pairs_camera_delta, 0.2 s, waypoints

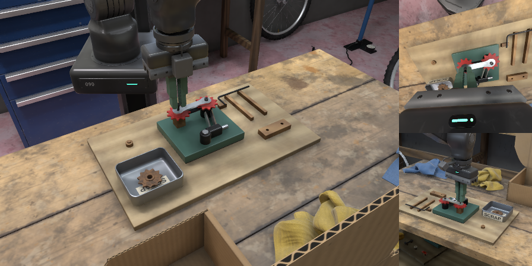R -43 -64 686, 1 76 65, 91 -27 30, 7. Camera 491, 0 -76 -65

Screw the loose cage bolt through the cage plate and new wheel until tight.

position x=+0 y=+4 z=+5 grip=-7
